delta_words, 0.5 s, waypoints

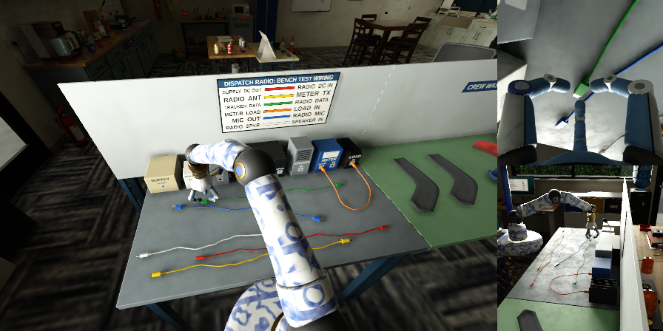R -190 699 559, -1 100 0, 15 0 -99, 34, tips 0 -25 132, 22 12 132, -22 12 133. Base. Head -10 42. Camera 722, 0 67 74, 100 0 0

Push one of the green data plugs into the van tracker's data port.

R right 11 down 7 near 4t500501500i499499500m501500500
